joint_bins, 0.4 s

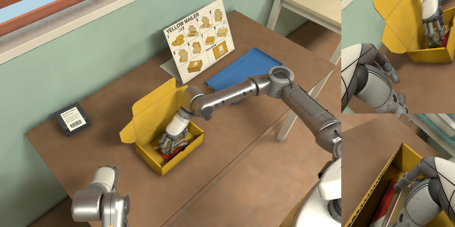R joints 76 43 -71 99 99 -54 -22, 633 0 830, 0 0 -100, 3 100 0, 90, tips 10 -5 135, 24 90 140, 8 114 135, -11 113 132. L joints 39 77 -18 116 96 -65 -4, 607 334 973, 9 -10 -99, -66 73 -14, 10, tips 17 -32 122, 18 -70 124, 7 -47 80, -11 -43 71. Torso joints 588. Base. Camera 187 486 1901, 43 -43 -79, -71 -70 0

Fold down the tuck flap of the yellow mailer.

128 128 128 128 128 128 128 255 127 122 126 129 144 124 127 131 126 128 131 126 128 128 128 128 128 128 128 24 128 128 128 128 128 128 128 128 128 128 128 128 128 128 128 128
